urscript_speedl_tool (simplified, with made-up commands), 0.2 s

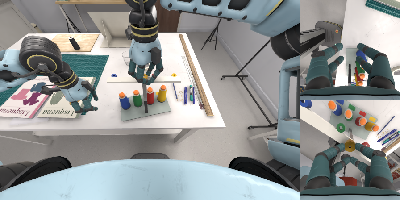R -11 250 248, 0 100 0, 80 0 60, 20, tips 18 -18 130, 19 18 131, -19 6 127, -19 -6 127. L -247 362 211, 0 100 1, -22 0 97, 32, tips 19 24 131, 19 -24 131, -19 -24 131, -19 24 131. Base. Head 0 57. Camera 557, 0 84 54, 100 0 0

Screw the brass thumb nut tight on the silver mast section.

right: speedl(in_tool([0.008, -0.035, 0.000, 0.01, -0.01, 2.12]), a=5)
right: rq_move(243)
right: set_thumb([0.000, 0.000, 0.000])
right: set_index([0.000, 0.000, 0.000])
right: set_middle([0.000, 0.000, 0.000])
right: set_ring([0.000, 0.000, 0.000])
left: speedl(in_tool([0.000, 0.000, 0.000, 0.00, 0.00, 0.00]), a=5)
left: rq_move(182)
left: set_thumb([0.000, 0.000, 0.000])
left: set_index([0.000, 0.000, 0.000])
left: set_middle([0.000, 0.000, 0.000])
left: set_ring([0.000, 0.000, 0.000])
set_base([0.000, 0.000, 0.00])
set_head([0.00, 0.00])
